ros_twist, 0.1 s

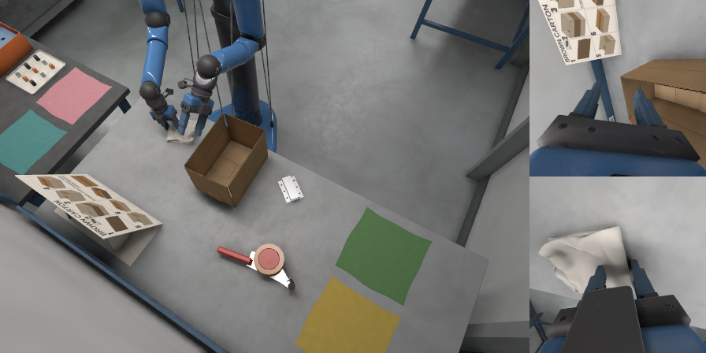R 394 -12 18, 0 12 -99, 38 -92 -11, 47. L 485 240 293, 74 0 -67, -63 34 -70, 59. Base. Camera 864 823 1239, -34 -26 -90, -52 85 -5

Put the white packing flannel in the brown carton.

right_twist: {linear: {x: -0.001, y: 0.005, z: -0.005}, angular: {x: 0.02, y: 0.04, z: 0.00}}
right_gripper: {position: 0.047}
left_twist: {linear: {x: 0.000, y: 0.000, z: 0.000}, angular: {x: 0.00, y: 0.00, z: 0.00}}
left_gripper: {position: 0.059}
cmd_vel: {linear: {x: 0.000, y: 0.000}, angular: {z: 0.00}}
